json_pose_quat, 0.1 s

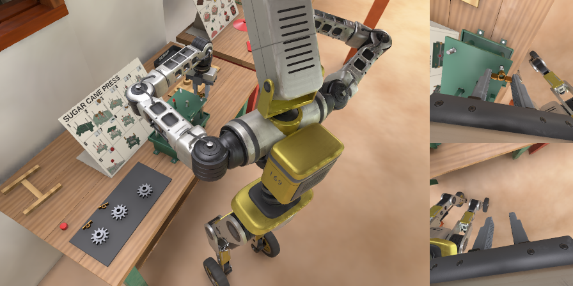R 331 -320 308, 0 0 -100, 43 -90 0, 30. L 442 -2 219, 0 0 -100, -81 -59 0, 37. Base. Camera -267 455 975, 49 -38 -79, -56 -83 5
{"right": {"position": [0.331, -0.320, 0.308], "rotation": [0.002, 0.975, 0.223, 0.002], "gripper": 0.030}, "left": {"position": [0.442, -0.002, 0.219], "rotation": [0.001, -0.892, 0.452, 0.001], "gripper": 0.037}, "base": [0.000, 0.000, 0.000]}

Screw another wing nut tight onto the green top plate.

{"right": {"position": [0.331, -0.320, 0.307]}, "left": {"position": [0.444, -0.005, 0.215], "gripper": 0.000}}
